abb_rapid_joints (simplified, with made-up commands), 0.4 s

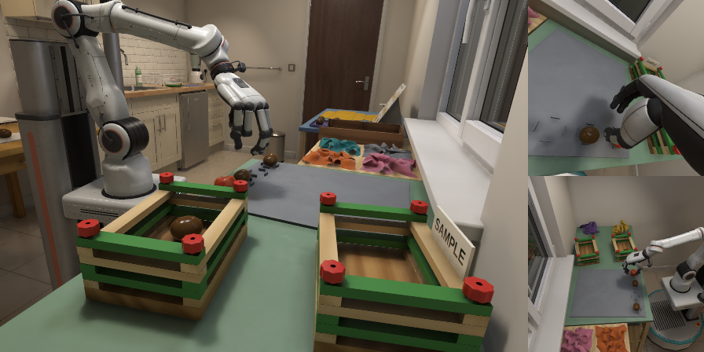R joints 1 -25 129 -38 54 26, 476 -52 134, -1 0 -100, 87 -49 -1, 49, tips 21 31 176, 34 102 178, 9 102 178, -14 57 93, -30 55 85. Torso joints 348. Base. Camera 689 -908 347, -18 93 -32, 98 20 4
MoveAbsJ [0.9,-25.5,128.9,-37.8,53.6,25.8], v10, fine, tool0;
g_MoveTo 49.3;
Set_thumb [21.3,31.2,176.4];
Set_index [33.7,101.5,178.2];
Set_middle [9.0,102.0,177.8];
Set_ring [-13.7,57.4,93.3];
Set_little [-30.0,55.3,84.8];
Set_torso [347.5];
Set_base [0.0,0.0,0.0];

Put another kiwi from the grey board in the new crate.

MoveAbsJ [-16.0,-22.1,129.2,-46.9,55.2,41.8], v300, fine, tool0;
Set_thumb [21.6,30.7,176.4];
Set_index [33.6,101.4,178.1];
Set_ring [-13.8,57.3,93.5];
Set_little [-29.6,55.4,84.9];
Set_base [0.0,-0.1,0.0];
